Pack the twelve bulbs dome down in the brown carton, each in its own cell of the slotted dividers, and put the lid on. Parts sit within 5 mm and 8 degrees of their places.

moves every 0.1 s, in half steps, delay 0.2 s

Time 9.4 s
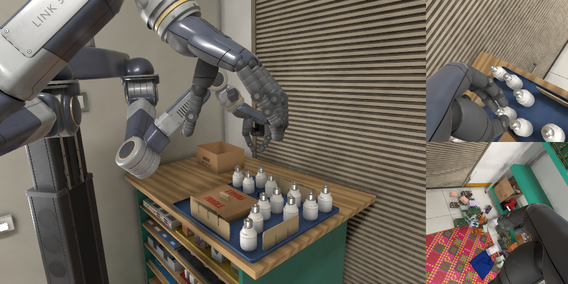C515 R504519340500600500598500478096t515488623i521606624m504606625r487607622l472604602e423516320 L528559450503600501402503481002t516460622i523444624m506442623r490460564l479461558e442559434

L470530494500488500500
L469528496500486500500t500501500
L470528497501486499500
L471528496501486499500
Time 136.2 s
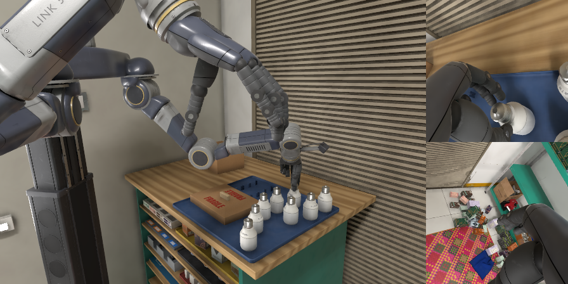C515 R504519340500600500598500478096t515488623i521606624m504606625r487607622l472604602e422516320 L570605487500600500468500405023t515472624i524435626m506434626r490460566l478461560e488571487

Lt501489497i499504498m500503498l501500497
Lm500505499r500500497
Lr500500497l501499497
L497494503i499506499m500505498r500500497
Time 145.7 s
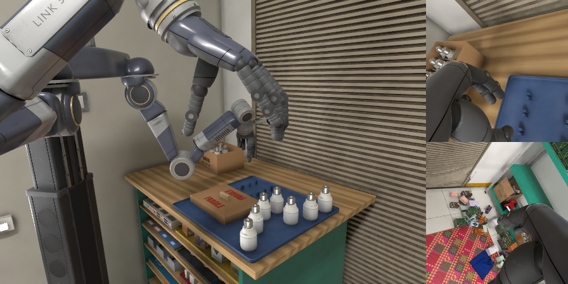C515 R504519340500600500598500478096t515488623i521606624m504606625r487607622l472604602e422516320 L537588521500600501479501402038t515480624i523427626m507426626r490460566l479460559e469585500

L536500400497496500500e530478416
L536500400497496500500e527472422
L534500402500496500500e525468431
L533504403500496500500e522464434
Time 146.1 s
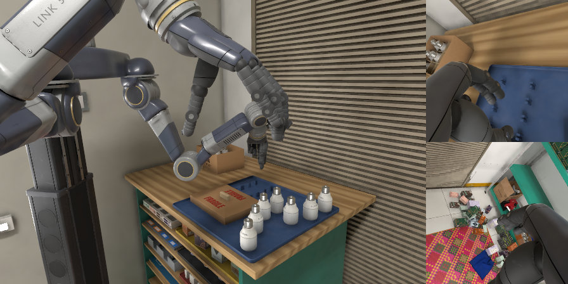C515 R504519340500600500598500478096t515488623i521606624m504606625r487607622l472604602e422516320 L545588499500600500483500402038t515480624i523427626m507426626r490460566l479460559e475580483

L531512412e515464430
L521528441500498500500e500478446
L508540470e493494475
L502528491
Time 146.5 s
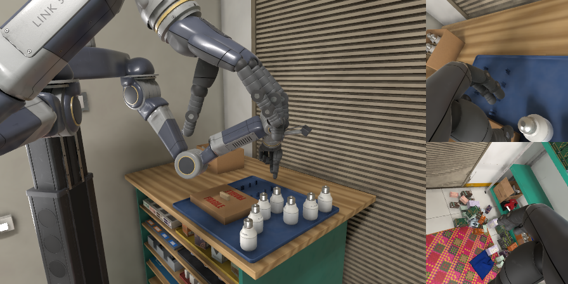C515 R504519340500600500598500478096t515488623i521606624m504606625r487607622l472604602e422516320 L551592480500600501485501401038t515480624i523427626m507426626r490460566l479460559e478574469

hold
hold
hold
hold
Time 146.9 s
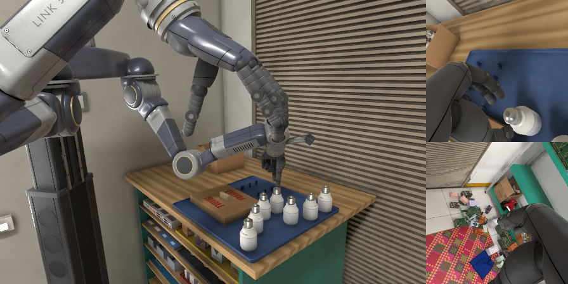C515 R504519340500600500598500478096t515488623i521606624m504606625r487607622l472604602e422516320 L552595478500600501485501401038t515480624i523427626m507426626r490460566l479460559e477574469

hold
hold
L497498506
hold
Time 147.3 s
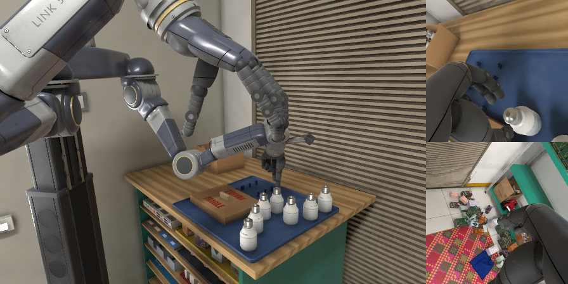C515 R504519340500600500598500478096t515488623i521606624m504606625r487607622l472604602e422516320 L552595478500600501485501401038t515480624i523427626m507426626r490460566l479460559e477574469

hold
hold
L499520501
L500538503
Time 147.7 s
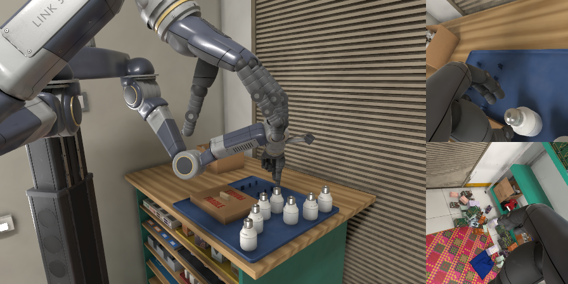C515 R504519340500600500598500478096t515488623i521606624m504606625r487607622l472604602e422516320 L552595479500600501485501401038t515480624i523427626m507426626r490460566l479460559e477574469

L499542504
L497534503
L497520503
L499506501
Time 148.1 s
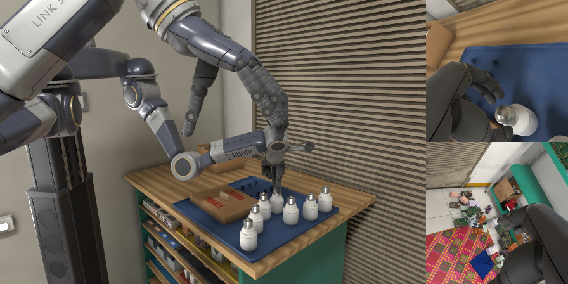C515 R504519340500600500598500478096t515488623i521606624m504606625r487607622l472604602e422516320 L552604479500600501485501401038t515480624i523427626m507426626r490460566l479460559e475576470

hold
Lt500495500i500505500m500505500
Lt500487500i500513500m500513500
Lt500493500i500507500m500507500
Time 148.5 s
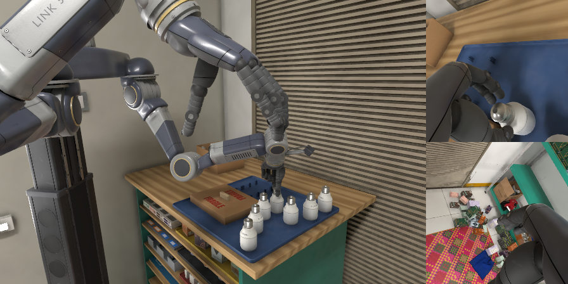C515 R504519340500600500598500478096t515488623i521606624m504606625r487607622l472604602e422516320 L552605479500600501485501401036t515479624i523428626m507427626r490460566l479460559e474576470

Lt501494499i500503499m500503499r500500499
Lt501490497i500504498m499503498r500500497l500500498
Lt501488497i499505498m499505498
Lt500490498i499506499r500500497l501500497
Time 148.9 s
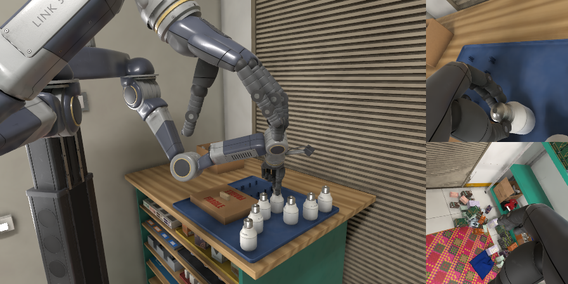C515 R504519340500600500598500478096t515488623i521606624m504606625r487607622l472604602e422516320 L552604479500600501485501401020t515470624i524435625m506434625r490460565l479460559e474576470

Lm500505498r500500497
L497494503r500500497l501499498
L497474503r500500497l500500498
L499448501t501490497r500500497l500500498
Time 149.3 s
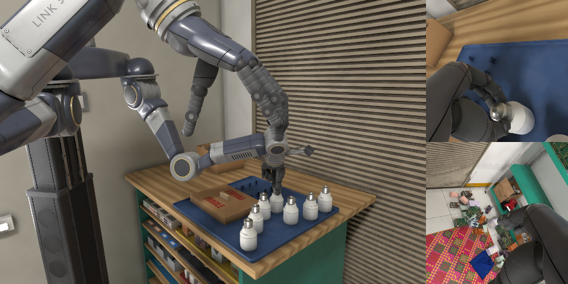C515 R504519340500600500598500478096t515488623i521606624m504606625r487607622l472604602e422516320 L552604479500600501485501401019t515470624i523436626m506435625r490460561l479460556e474576470

L499420501
L499402504r500499498l500499498e525464469
L494398516500498500500e520456454
L486406528499496501500e514456451
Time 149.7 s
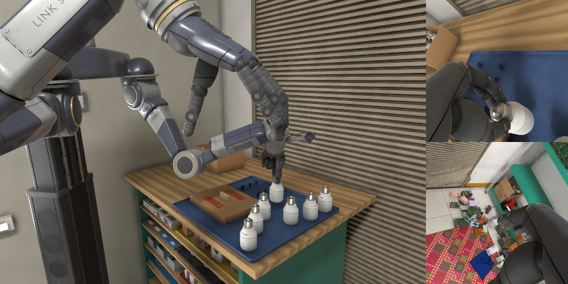C515 R504519340500600500598500478096t515488623i521606624m504606625r487607622l472604602e422516320 L552588479500600501485501401019t515470624i524436626m506435625r490460558l479460553e478572467

L472434555500490500500r499499499l500499498e504472463
L460464580500486500500e493486475
L455486594500484500500e489494479
L454498599500482500500r500499499e490492481
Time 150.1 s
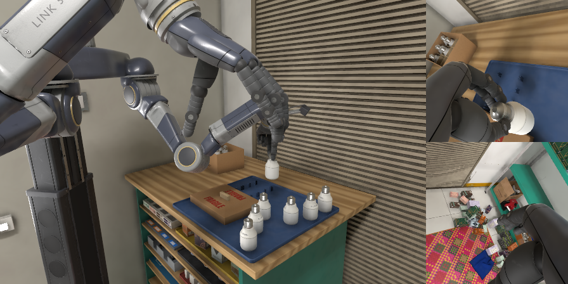C515 R504519340500600500598500478096t515488623i521606624m504606625r487607622l472604602e422516320 L547573490500600500492500400019t515470624i524436626m506435625r490459557l478458551e479565458

L454502599501482501500e496488480
L453502597503482500500e502482483
L453502597503482500500e510492501
L454502599503482500500e518502522
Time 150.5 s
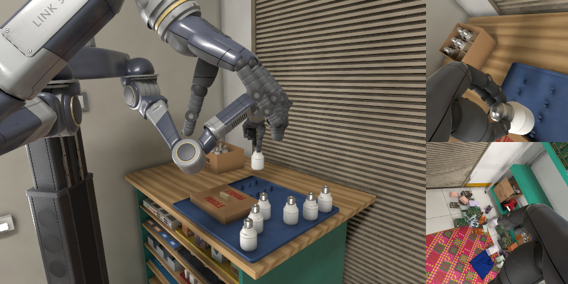C515 R504519340500600500598500478096t515488623i521606624m504606625r487607622l472604602e422516320 L537573511500600499505499400019t515470624i524436626m506435625r490458556l478458551e478563454

L453504600500482500500
L453502600500482500500
L454502599501482499500
L454502596501482499500
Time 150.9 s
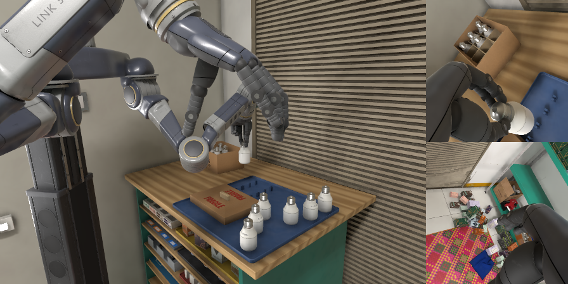C515 R504519340500600500598500478096t515488623i521606624m504606625r487607622l472604602e422516320 L527574532500600499518499402019t515470624i524436626m506435625r490458556l478458551e483563460

L453502597501482501500
L454502596501484501500
L454502596500484500500e534488549
L453502597501482499500
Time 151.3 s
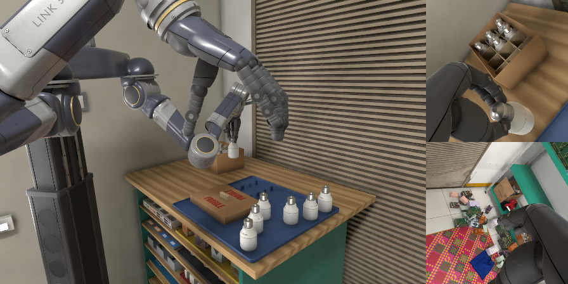C515 R504519340500600500598500478096t515488623i521606624m504606625r487607622l472604602e422516320 L517574553499600500531500405019t515470624i524436626m506435625r490458556l478458551e490563471

L453500597501482499500
L454502596500482500500
L454502596500484500500
L454502596503484500500
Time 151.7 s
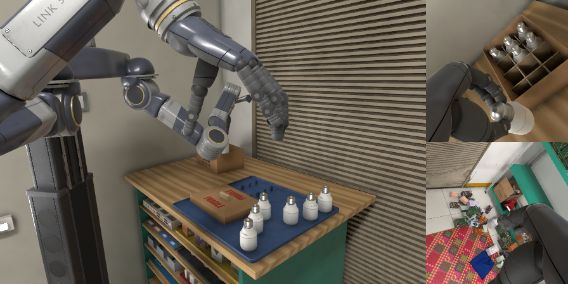C515 R504519340500600500598500478096t515488623i521606624m504606625r487607622l472604602e422516320 L507575574500600499544499410019t515470624i524436626m506435625r490458556l478458551e497560485

L453500595503482500500
L453500595501482499500
L454500593501482499500
L457502590500484500500
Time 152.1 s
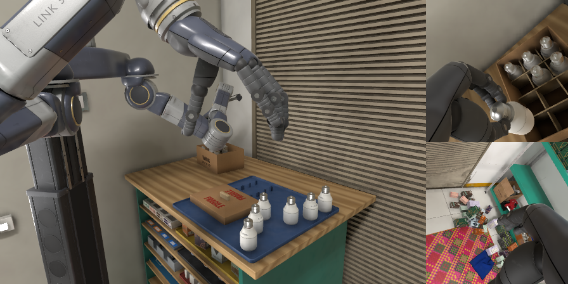C515 R504519340500600500598500478096t515488623i521606624m504606625r487607622l472604602e422516320 L497575595500600500555500417019t515470624i524436626m506435625r490458556l478458551e501556503

L463500574501488501500t500491497i499506498m500504499r500499499
L472500555503490500500
L486498528
L493498507
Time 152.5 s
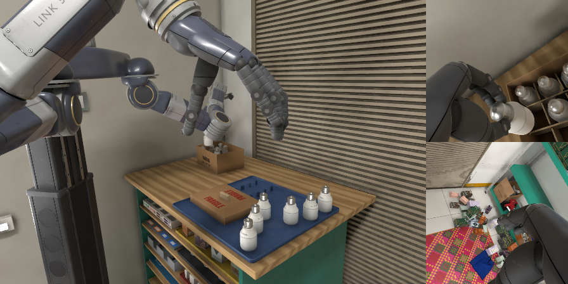C515 R504519340500600500598500478096t515488623i521606624m504606625r487607622l472604602e422516320 L490576612500600500563500423019t514470624i523436625m506435625r490457556l478458550e500551518

hold
hold
hold
hold
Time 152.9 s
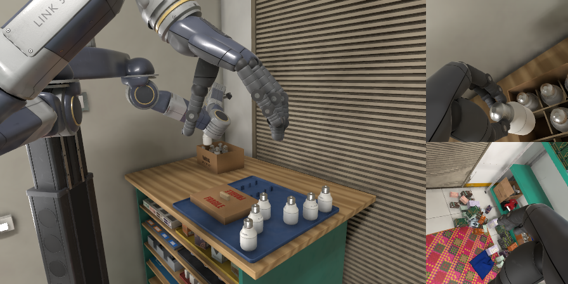C515 R504519340500600500598500478096t515488623i521606624m504606625r487607622l472604602e423516320 L489575613500600500564500423019t514470624i523437625m506435625r490457556l478458550e500551519

L499500499
hold
hold
hold
L500520500500500503500
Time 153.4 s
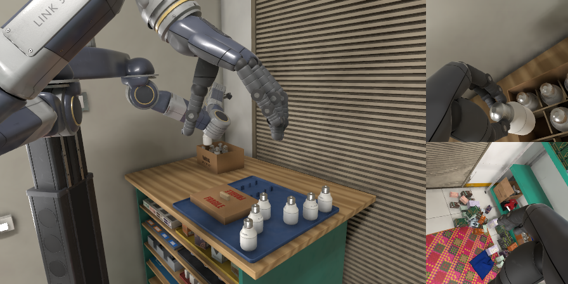C515 R504519340500600500598500478096t515488623i521606624m504606625r487607622l472604602e422516320 L489576613500600500564500423019t514470624i523437625m506435625r490457556l478458550e500551518

L500544500502500504500
L500560500502500504500
L500568500
L499572499
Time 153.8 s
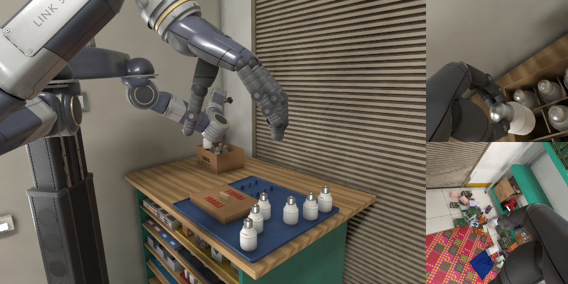C515 R504519340500600500598500478096t515488623i521606624m504606625r487607622l472604602e422516320 L489584613497600501564503423019t514470624i523437625m506435625r490457556l478458550e498556517

L497572500
L497560500e488518492
L497546500
L499532499
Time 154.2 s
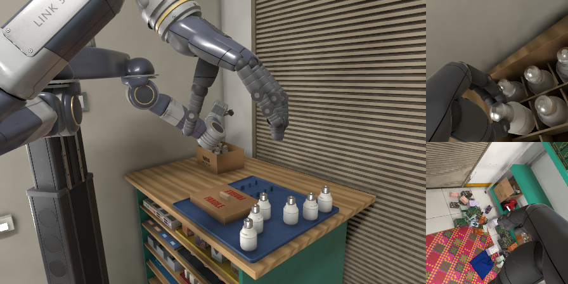C515 R504519340500600500598500478096t515488623i521606624m504606625r487607622l472604602e422516320 L489599613497600501564503423019t514470624i523437625m506435625r490457556l478458550e494562515

L497524500t501493498i499504499m500503499
L497512500t500497500i500501500m500501500
Lt500501500i500499500m500499500
Lt500502500i500498500m500498500
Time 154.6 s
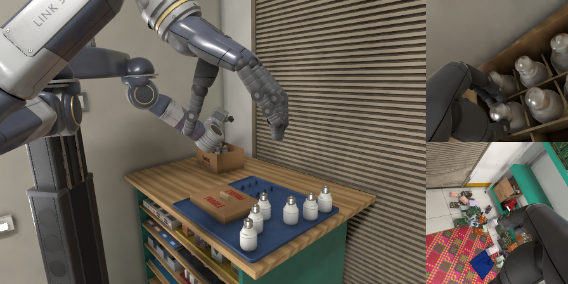C515 R504519340500600500598500478096t515488623i521606624m504606625r487607622l472604602e422516320 L489605613497600501564503423020t514470624i523436625m506435625r490457556l478458550e492564515

Lt500503500i500497500m500497500
hold
hold
Lt501501500i500499500r500501502l500501501
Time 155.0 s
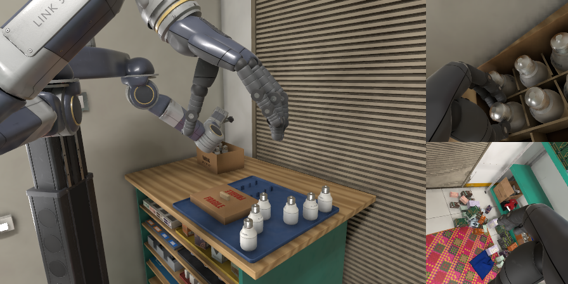C515 R504519340500600500598500478096t515488623i521606624m504606625r487607622l472604602e422516320 L489605613497600501564503423026t514474624i524433625m506432626r490457556l478458550e493564515

Lt501501500i500499500r500502506l500502505
Li500499500r500501504l500502504
Li500499500r500501507l501501506
hold
Lr500501504l501500504
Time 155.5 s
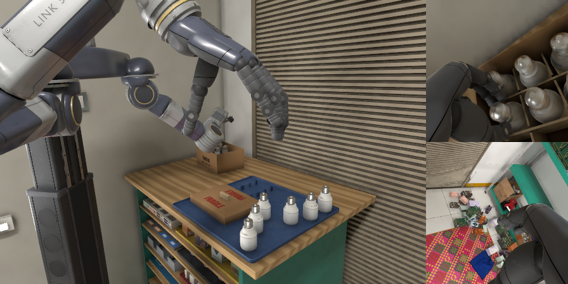C515 R504519340500600500598500478096t515488623i521606624m504606625r487607622l472604602e422516320 L489605613497600501564503423028t515474624i524432626m506431626r490459561l478461555e493564515

Lr500500502l500500502
hold
L497496500
L497472500
L500446497t500505501i500496500m500496500
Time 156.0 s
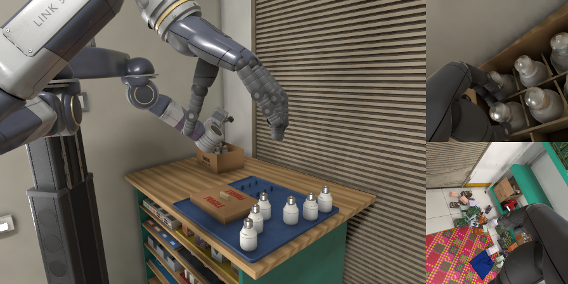C515 R504519340500600500598500478096t515488623i521606624m504606625r487607622l472604602e422516320 L489604613497600501564503423028t515474624i524431626m506431626r490460566l479461559e493564515

L507428477500502500500i500495500m500495500
L513426453
L522452425500504497500e515500438
L530482406500506497500e501516418
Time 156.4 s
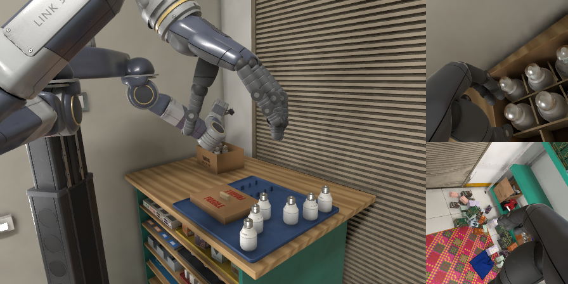C515 R504519340500600500598500478096t515488623i521606624m504606625r487607622l472604602e422516320 L491591608497600501563503422037t514479625i524427626m506427626r490460566l479461559e496561511

L533498398500508500500e488526411
L531500396500506500500e480526412
L531502396500506497500e473522416
L533502398500506497500
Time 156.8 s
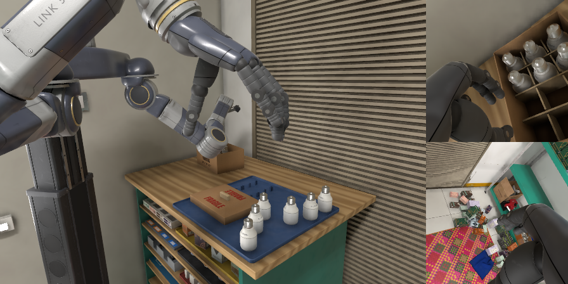C515 R504519340500600500598500478096t515488623i521606624m504606625r487607622l472604602e423516320 L498588586499600503559503419038t514479625i524426626m506426626r490460566l479461559e494566493

L533500398499506499500
L534500396499506499500
L534502396499506499500
L533502398499506499500
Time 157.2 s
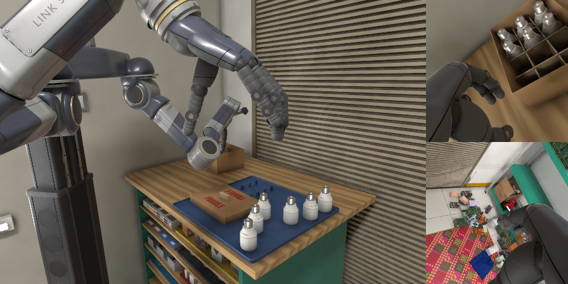C515 R504519340500600500598500478096t515488623i521606624m504606625r487607622l472604602e422516320 L506588563501600503555502417038t514479625i524426626m506426626r490460566l479461559e486570476

L533500398499506499500e463504445
L533500398500508497500e465500447
L534502399500508497500e469488442
L534502399499506499500e474474436
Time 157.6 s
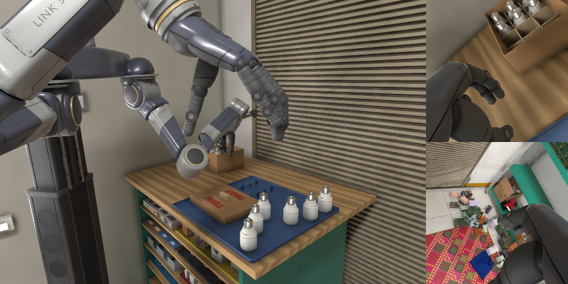C515 R504519340500600500598500478096t515488623i521606624m504606625r487607622l472604602e422516320 L514588540503600504551502414038t514479625i524426626m506426626r490460566l479461559e477572464

L536500398499506499500e478460432
L533500398499506499500e477462439
L533500398499506499500e477460442
L533500401500506497500e481464453
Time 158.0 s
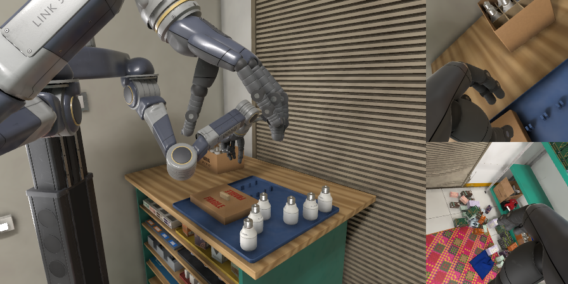C515 R504519340500600500598500478096t515488623i521606624m504606625r487607622l472604602e422516320 L521588517504600503546501411038t514479625i524426626m506426626r490460566l479461559e470565450

L533500401500506497500e482460457
L533500401499508499500e487456461
L534500399499508499500e491464471
L533500401500506497500e496472480
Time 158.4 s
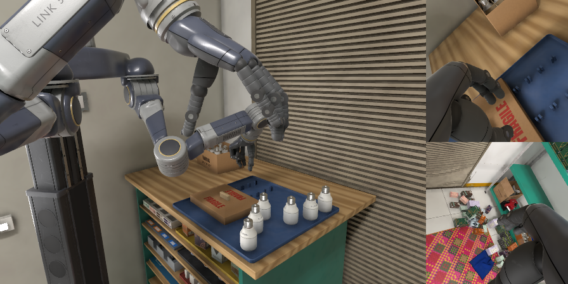C515 R504519340500600500598500478096t515488623i521606624m504606625r487607622l472604602e422516320 L529588494506600503542501409038t514479625i524426626m506426626r490460566l479461559e466556440

L533504401500506497500e501474484
L531512409499506499500
L521528438499504499500
L510540471
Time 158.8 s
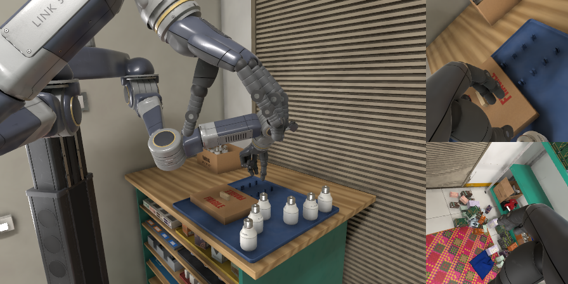C515 R504519340500600500598500478096t515488623i521606624m504606625r487607622l472604602e423516320 L537590472507600504538501407038t514479625i524426626m506426626r490460566l479461559e466551436

L501530493499502499500
hold
hold
hold
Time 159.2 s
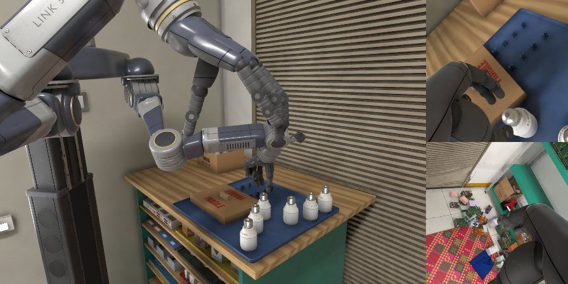C515 R504519340500600500598500478096t515488623i521606624m504606625r487607622l472604602e423516320 L538596468508600503537500407038t514479625i524426626m506426626r490460566l479461559e465552437

hold
hold
hold
L499498504
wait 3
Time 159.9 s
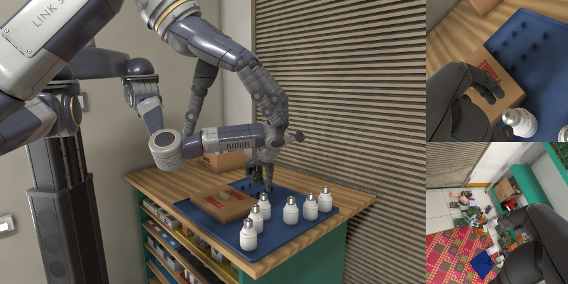C515 R504519340500600500598500478096t515488623i521606624m504606625r487607622l472604602e423516320 L538595468508600503536500407038t514479625i524426626m506426626r490460566l479461559e465552437

L499518504
L499538504
L499542504
L497536503
L497520503
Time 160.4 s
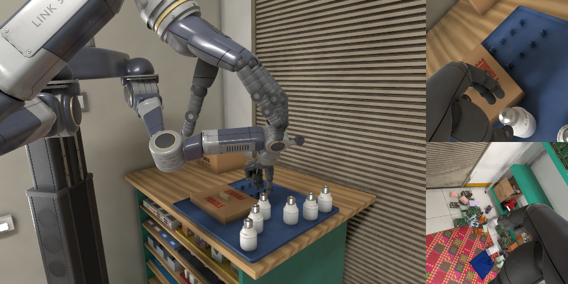C515 R504519340500600500598500478096t515488623i521606624m504606625r487607622l472604602e423516320 L538601468508600503536500407038t514479625i524426626m506426626r490460566l479461559e465555439

hold
hold
Lt501493500i500505500m500505500
Lt501492500i500512500m500512500
Lt500492500i500512500m500512500
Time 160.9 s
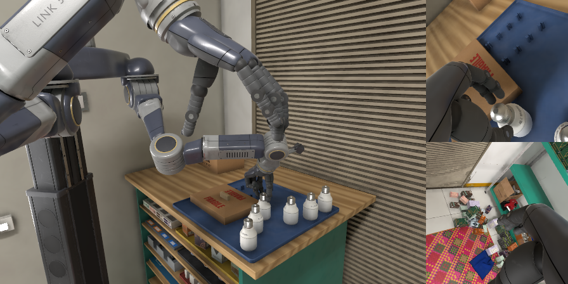C515 R504519340500600500598500478096t515488623i521606624m504606625r487607622l472604602e422516320 L538604468508600503536500407037t514479625i524427626m506427626r490460566l479461559e465556439

Lt500494500i500506500m500506500
Lt500496499i500500499m500501499
Lt501491497i500501499m500502498r500500498l500500499
Lt501489496i499504498m500505497r500500497l501500497
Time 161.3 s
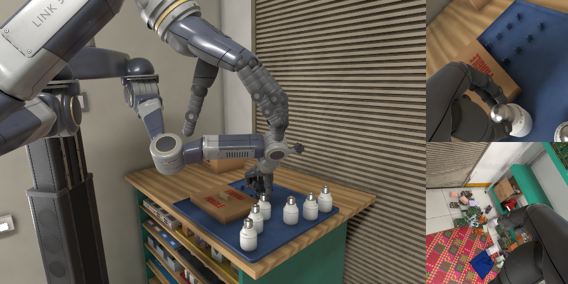C515 R504519340500600500598500478096t515488623i521606624m504606625r487607622l472604602e423516320 L538604468508600503536500407021t515472626i524437626m506436626r490460566l479461559e465556439

hold
L499496501t500490498i499506499m500507498r500500497l501499497
L499474501r500500497e504484493
L497448503t500492498i499504499m500505498l500500498e506474487
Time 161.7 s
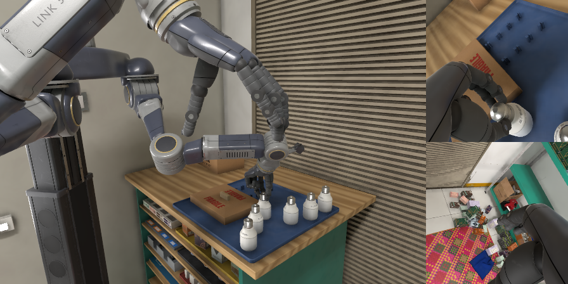C515 R504519340500600500598500478096t515488623i521606624m504606625r487607622l472604602e423516320 L538604468508600503536500407019t516470624i524437625m506436625r490460563l479461557e465556439

L497422503r500500497l500500498
L499404504l500500498e510452480
L497398516i500503499r500499497l500499498e513436474
L493406532500498500500e513432477
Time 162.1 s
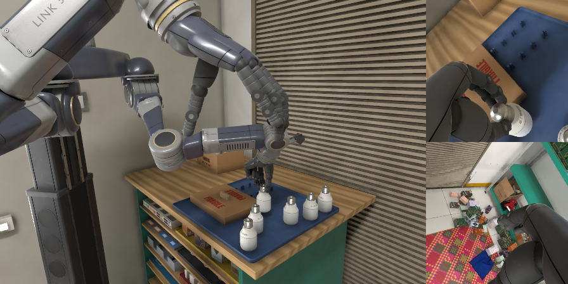C515 R504519340500600500598500478096t515488623i521606624m504606625r487607622l472604602e422516320 L538591468508600503536500407019t515471624i523437625m506436625r490460559l479460554e466548435

L490434561500496500500t501490497i500504499l500499498e517456491
L488462588500494500500m500505498r499499499e520486505
L484486604501492501500l500499499e525504514
L487496607501494501500t501490498r500499499e528510520
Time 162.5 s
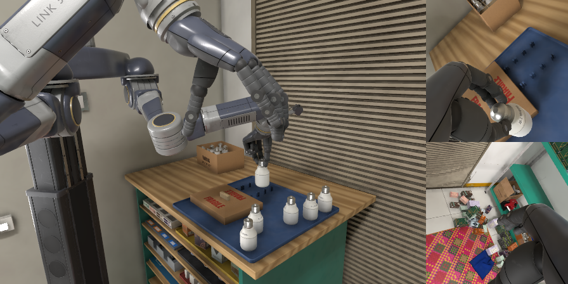C515 R504519339500600500598500478096t515488623i521606624m504606625r487607622l472604602e423516320 L537574478508600503538500408019t515471624i524437625m506436625r490459557l479459552e469539433

L484502607500494500500m499506498r500499499e532512524
L483502606501492499500e535510526
L484502604501494499500t501489497i499505499e540508530
L486502606500494500500e544504534
